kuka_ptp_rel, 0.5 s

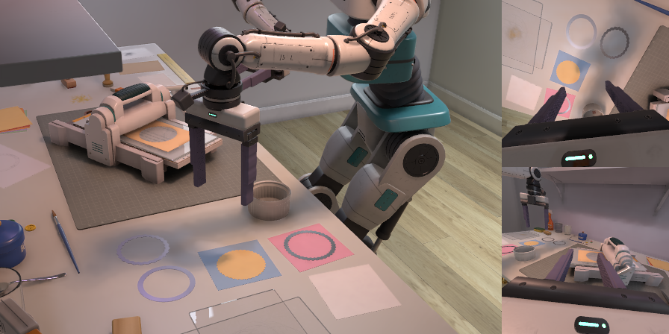R joints 69 17 -114 119 -33 -69 -77, 432 130 155, 75 66 -10, 66 -75 0, 60. L joints 72 58 -51 48 67 -100 29, 500 596 129, 0 0 -100, 70 -71 0, 98. Torso joints 310. Camera 608 1584 698, -14 -87 -47, -99 15 1

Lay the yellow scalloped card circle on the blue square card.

END
